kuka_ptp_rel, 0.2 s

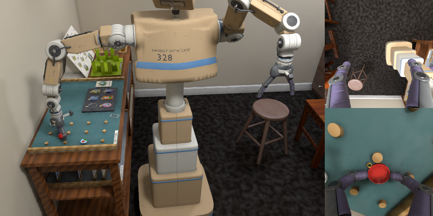R joints -16 86 -57 78 -17 8 57, 78 -640 12, 0 0 -100, 88 48 0, 43, tips 0 -30 131, 0 30 131. L joints 141 -13 131 110 49 38 -92, 358 387 385, 0 0 -100, 0 -100 0, 126, tips 0 75 146, 0 -74 147. Torso joints 635. Base. Camera 1364 -205 1070, -81 8 -58, 11 99 -1

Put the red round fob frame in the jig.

R: GRIP(27.3)
R: SET_index({index_x 0.0, index_y -2.1, index_z -1.0})
